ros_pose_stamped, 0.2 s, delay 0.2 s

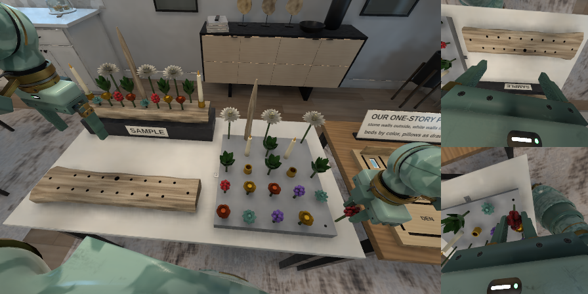R 362 -277 146, 0 0 -100, -99 -14 0, 28. L 326 424 309, 0 0 -100, 0 100 0, 110. Base. Head 15 50. Camera 121 20 599, 62 16 -76, 25 -97 0
right_pose: {position: {x: 0.3623, y: -0.2769, z: 0.1458}, orientation: {x: -0.756, y: 0.654, z: 0.001, w: 0.001}}
right_gripper: {position: 0.0285}
left_pose: {position: {x: 0.3260, y: 0.4238, z: 0.3090}, orientation: {x: 0.000, y: -1.000, z: 0.001, w: 0.001}}
left_gripper: {position: 0.1100}
base: {forward: 0.0000, left: 0.0000, turn_left: 0.000}
head: {pan: 0.254, tilt: 0.870}

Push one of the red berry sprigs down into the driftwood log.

right_pose: {position: {x: 0.3547, y: -0.2777, z: 0.1852}, orientation: {x: -0.664, y: 0.748, z: 0.000, w: 0.001}}
right_gripper: {position: 0.0242}
left_pose: {position: {x: 0.3261, y: 0.4238, z: 0.3090}, orientation: {x: 0.000, y: -1.000, z: 0.001, w: 0.001}}
